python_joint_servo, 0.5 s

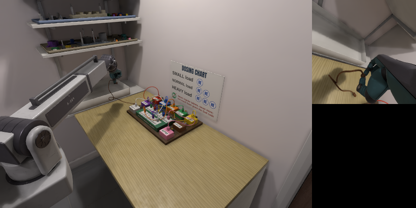R joints -34 95 170 6 -57 -24, 669 442 214, 13 -8 -99, 60 80 1, 0, tips 20 36 105, 19 57 103, 7 32 69, -8 29 64, -17 31 56. Torso joints 702. Base. Camera 69 -609 693, 60 63 -49, 72 -70 -3
arm.servo_j([-0.585, 1.665, 0.170, 0.112, -0.999, -0.415])
arm.gripper.move(0.000)
arm.move_thumb(0.020, 0.036, 0.105)
arm.move_index(0.019, 0.057, 0.103)
arm.move_middle(0.007, 0.032, 0.069)
arm.move_ring(-0.008, 0.029, 0.064)
arm.move_little(-0.017, 0.031, 0.056)
torso.move(0.702)
base.move(0.000, 0.000, 0.000)

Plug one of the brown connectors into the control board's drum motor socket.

arm.servo_j([-0.606, 1.782, 0.149, 0.228, -1.227, -0.142])
arm.move_thumb(0.022, 0.056, 0.090)
arm.move_index(0.024, 0.039, 0.089)
arm.move_ring(-0.008, 0.028, 0.063)
arm.move_little(-0.017, 0.031, 0.057)
